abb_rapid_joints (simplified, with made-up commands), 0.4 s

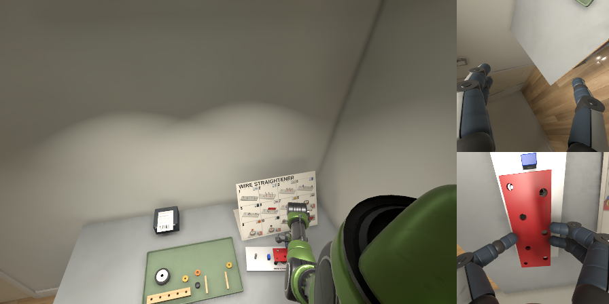R joints 45 18 56 -10 -113 -15, 354 -521 865, 0 0 -100, 86 -51 0, 45, tips 0 -31 129, 12 31 131, -12 31 131. L joints 10 -25 138 0 -105 0, 401 276 1104, 73 13 -67, -66 -12 -74, 126, tips 0 75 145, 12 -74 147, -12 -74 147. Torso joints 821. Base. Camera 106 -45 1838, 67 -39 -63, -51 -86 0
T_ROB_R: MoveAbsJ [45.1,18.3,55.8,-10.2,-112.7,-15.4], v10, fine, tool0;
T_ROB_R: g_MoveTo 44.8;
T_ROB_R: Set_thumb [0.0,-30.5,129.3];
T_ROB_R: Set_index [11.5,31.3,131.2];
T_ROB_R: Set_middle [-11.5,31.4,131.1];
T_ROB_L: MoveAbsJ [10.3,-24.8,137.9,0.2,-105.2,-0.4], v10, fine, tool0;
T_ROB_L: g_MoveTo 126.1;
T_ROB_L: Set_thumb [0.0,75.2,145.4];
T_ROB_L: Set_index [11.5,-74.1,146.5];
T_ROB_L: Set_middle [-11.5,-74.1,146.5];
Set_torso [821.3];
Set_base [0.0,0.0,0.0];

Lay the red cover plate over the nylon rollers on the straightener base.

T_ROB_R: MoveAbsJ [45.2,18.9,54.0,-10.2,-111.4,-15.2], v20, fine, tool0;
T_ROB_R: g_MoveTo 29.8;
T_ROB_R: Set_thumb [0.0,-22.5,126.4];
T_ROB_R: Set_index [11.5,23.5,128.9];
T_ROB_R: Set_middle [-11.5,25.4,128.6];
Set_base [0.0,-0.2,0.0];
